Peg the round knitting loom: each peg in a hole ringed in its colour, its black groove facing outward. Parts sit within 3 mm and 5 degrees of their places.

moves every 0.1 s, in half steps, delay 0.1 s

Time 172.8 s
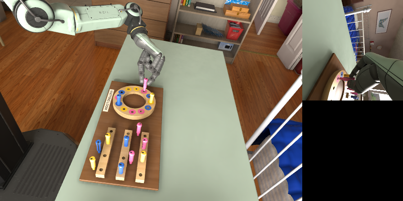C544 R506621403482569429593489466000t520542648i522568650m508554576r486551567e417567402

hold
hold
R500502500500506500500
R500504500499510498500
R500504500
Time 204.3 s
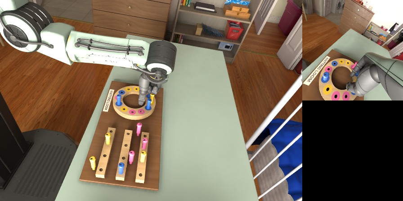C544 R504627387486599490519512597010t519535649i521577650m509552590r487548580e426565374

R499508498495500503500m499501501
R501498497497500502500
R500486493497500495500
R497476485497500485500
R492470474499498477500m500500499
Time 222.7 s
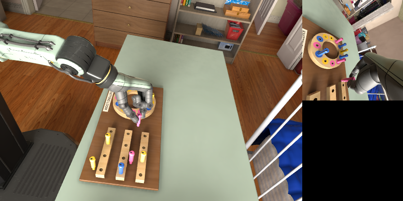C544 R500618359534589471573494568000t520542648i522568650m508554576r486552568e382573382

R482504545503462501500
R483506544503462501500
R484506541503462501500
R485506536503464501500
R489508527503468501500
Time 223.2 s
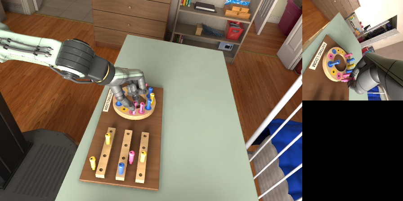C544 R496619370542589485547493588000t520542648i522568650m508554575r486552568e382573382

R494508513503478501500
R499506506
R499504503500498500500
hold
hold
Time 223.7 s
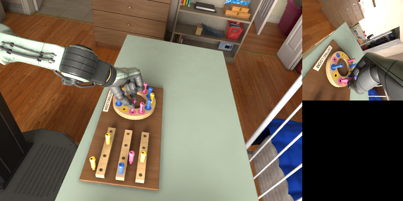C544 R495620374544589492534492594000t520542648i522568650m508554575r486552568e384574381

hold
R500504500498498501500
R500506500497496502500
R500504500
R500504500
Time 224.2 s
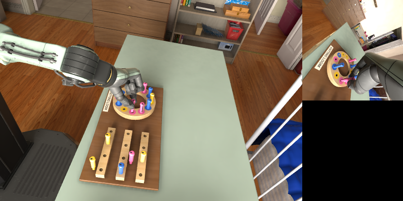C544 R495621374543590491533494594000t520542648i522568650m508554575r486552568e385574381

hold
R500504500t503510497i501490497
R500506500
R500508500
R498508501
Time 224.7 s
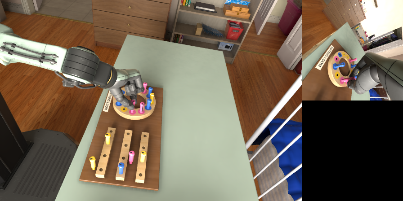C544 R495622374543590491533494594000t520542648i522568650m508554575r486552568e385573381

hold
R500504500
hold
Rt502506498i501492497
Rt501502499i501497499
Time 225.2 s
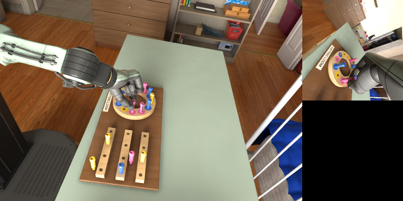C544 R495623374544590491533494594000t520542648i522568650m508554575r486552568e385574381

R500502500t500499500i500501500
R500500500
R500498500i499501500
Rt500499500
R500498500t500497500i499503500
R500496500t500493500i499508499m500498503r500498503
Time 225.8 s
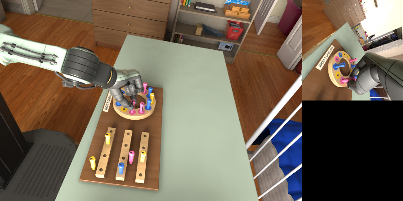C544 R495622374543590491533494594003t520540648i521570651m508554575r486552568e385574381

R500494500m500499505r500497507
R503484501499500510500t500497501i499504500m500499510r500497508
R503472501499500520500t500501500r500499507
R500460493500502529500i500499500m500500504r500500505
R493456486501502535500t500501500m500500503r500500503
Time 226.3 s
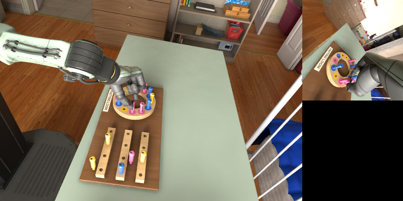C544 R494618374534594490534497594011t519535649i520577650m508552585r487549577e391573379

R480478473501502538500
R469510460502504539500m499500503r500500501
R475534466502504539500m499500503
R487546480501504538500
R498538494500504533500
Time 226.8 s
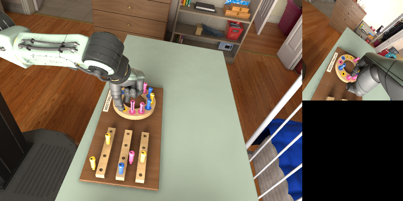C544 R487619366499600491535508593010t519535649i521577650m508552589r487549579e405572373

R504522499499504524500
R504510499499502513500
R500502500
hold
hold
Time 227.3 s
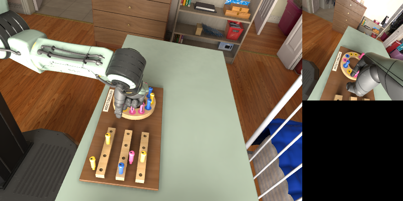C544 R487623365483598491536514592010t519535649i521577650m508552590r487549579e411570371

R500504500
R500508500
R499510498
R499510498
R499514498m500501500
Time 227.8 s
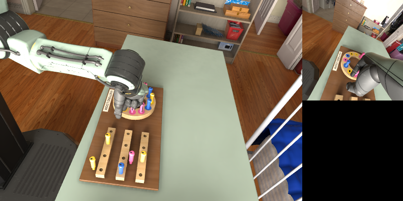C544 R487624365484598492536514592010t519535649i521577650m508552590r487549579e410570371

R500518500499500503500
R500520500
R500522500
R497524499498500504500
R496522501
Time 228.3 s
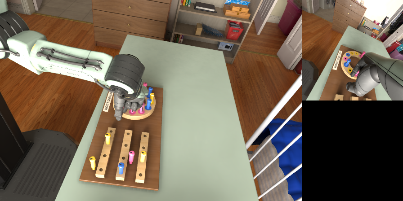C544 R487627365484598492535513593010t519535649i521577650m508552589r487549579e411570371

Rm501501501
R494516499496500505500
R496516498
hold
hold
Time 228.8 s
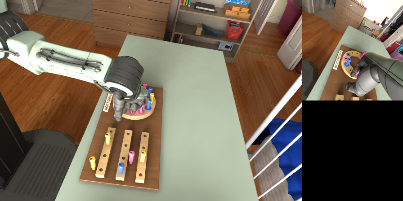C544 R487627365485599493535512593010t519535649i521577650m509553590r487549579e411570371

R499506498496500505500m499500501
R501494497497500502500
R505474492496500493500
R506456484496498483500
R509458473496496476500m500500499
R514470460496498472500
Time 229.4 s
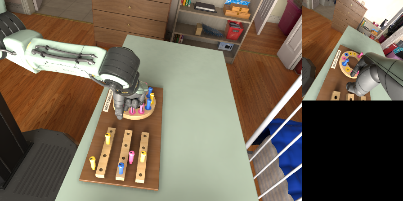C544 R489621362494599490535511593010t519535649i521577650m508553590r487549579e409571371

R519484452495498470500
R520492451495498467500
R521496448494498466500
R519498449493498467500
R519502452494498468500
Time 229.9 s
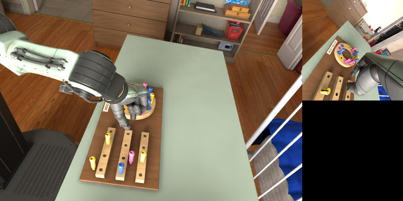C544 R496617347527595485536504593010t519535649i521577650m508553590r487549579e402572371

R520504451495498467500
R521506448494500466500
R519506449494502466500
R520506454495500467500
R518508457494500468500
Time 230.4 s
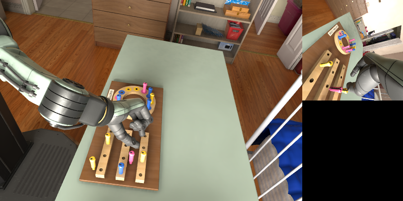C544 R503618333556581482535496594010t519535649i521577650m508553590r487549579e399572370

R513508468494502473500
R506506480496502479500
R503502491497502488500
R501502497
hold
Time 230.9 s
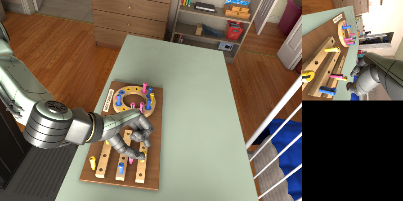C544 R505619328568570479536494593010t519535649i521577650m508553590r487549579e398572370

hold
R501508502
R501516502
R500526500
R500532500
R500526500
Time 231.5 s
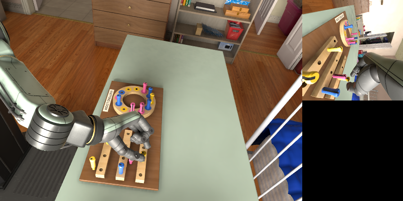C544 R506622328568570479536494593010t519535649i521577650m508553590r487549579e398572370

R500516500
R498508501
hold
hold
hold
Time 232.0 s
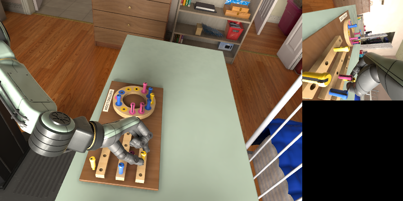C544 R505626328568570479536494593010t519535649i521577650m508553590r487549579e398572369

Rt500502500i500499500
Rt500505500i500496500
hold
Rt500505500i500496500
Rt500504500i501496500
Rt500504500i501496500
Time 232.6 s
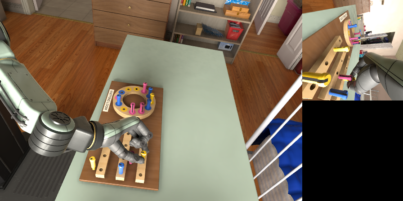C544 R505626328568570479536494593001t520542649i521572650m508553589r487549579e398572369

Rt500504500i501496500
Rt500502499i500498499
Rt501506498i501494498m500500497r500500498
Rt501510497i501491497m500500496r500500496
hold
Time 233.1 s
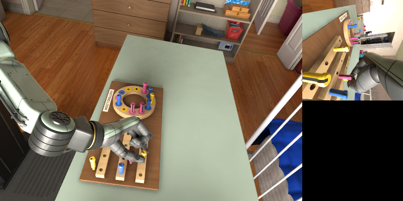C544 R505626328568570479536494593000t520543649i522570650m508553587r487549578e398572369

R500492500t501510497i501491497m500500496r500500497
R500482500m500500496r500500497
R499472506500504500500m500500496r500500497
R497466514500508500500m500500496r500501497
R494466538500518500500m500500496r500501497
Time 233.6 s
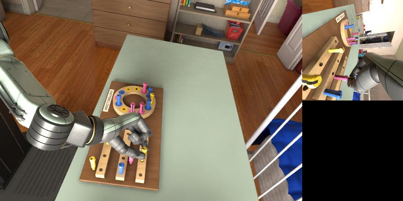C544 R505621329567570477539494592000t519544648i521570650m508553581r487549572e396573372

R490468561500528500500
R486470581501532497500m500500497r500501497
R483472590501532497500
R482476586501528497500m500501497r500501498
R484480575501524497500
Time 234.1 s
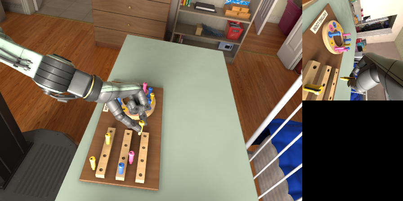C544 R501613348558571460561494579000t519544648i521570650m508553577r487551569e379573385

R490488550501516497500
R496496519
R499500503502500499500
hold
hold
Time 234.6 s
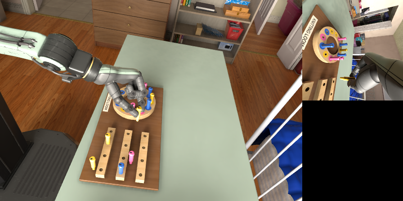C544 R499611356555570455569493572000t519544648i521570650m508554575r487551568e369572387

R500500500
hold
hold
hold
hold
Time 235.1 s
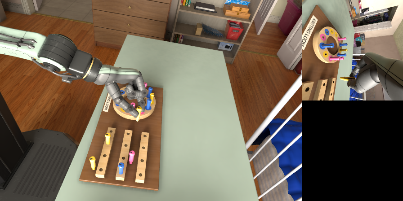C544 R499611356555570455568492573000t519544648i521570650m508554575r487551568e369572387

R509498511500508500500
R520496523500514500500
R525494534500516500500
R523494542502516499500
R522492548501516497500
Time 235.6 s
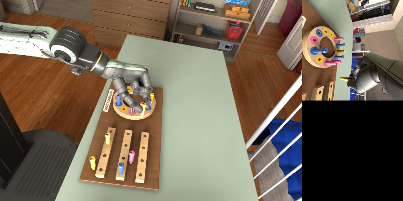C544 R503610361550570450576493565000t519544648i521570650m508554575r487551568e369572384

R516494550502516499500
R511496550502516499500
R507498551502518499500
R498502556502518499500
R491504559502518499500
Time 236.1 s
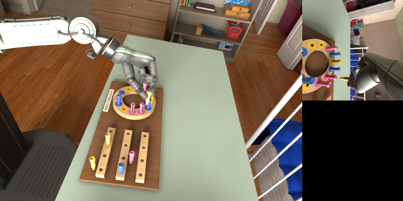C544 R506610377541570442586491550000t519544648i521570650m508554575r487551568e373573378

R482510560500520500500
R473518565500522500500
R466524568501522497500
R457526566501522497500
R452528562502524499500
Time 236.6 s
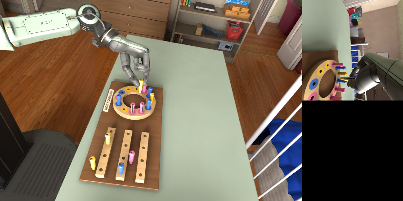C544 R497615395530570435594489532000t519544648i521570650m508554575r487551568e378573375

R456530553500524500500
R467528541501520502500
R481520522501512502500
R494512506
R500506500
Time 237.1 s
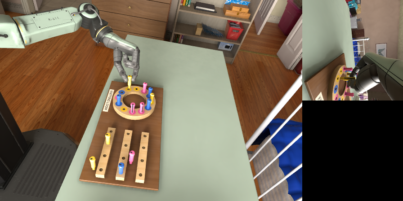C544 R489620404521569431598489518000t519544648i521570650m508554575r487551568e384573378

R500502500
hold
hold
R499502498503502501500
R497504499
